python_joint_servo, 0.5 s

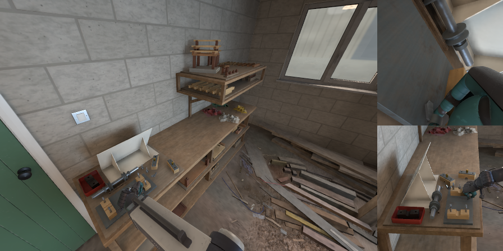R joints -15 72 19 -45 -49 32, 615 37 843, -3 -45 -89, 100 -6 0, 0, tips 14 37 122, 17 55 121, 6 33 80, -8 30 73, -16 30 64. Torso joints 683. Base. Camera 24 116 1684, 66 -53 -53, -62 -78 0
arm.servo_j([-0.255, 1.257, 0.019, -0.781, -0.853, 0.560])
arm.gripper.move(0.000)
arm.move_thumb(0.014, 0.037, 0.122)
arm.move_index(0.017, 0.055, 0.121)
arm.move_middle(0.006, 0.033, 0.080)
arm.move_ring(-0.008, 0.030, 0.073)
arm.move_little(-0.016, 0.030, 0.064)
torso.move(0.683)
base.move(0.000, 0.000, 0.000)

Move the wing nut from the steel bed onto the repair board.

arm.servo_j([-0.260, 1.295, 0.016, -0.760, -0.880, 0.532])
arm.move_thumb(0.016, 0.040, 0.121)
arm.move_index(0.017, 0.056, 0.121)
arm.move_middle(0.006, 0.034, 0.080)
arm.move_ring(-0.009, 0.030, 0.070)
arm.move_little(-0.016, 0.031, 0.064)
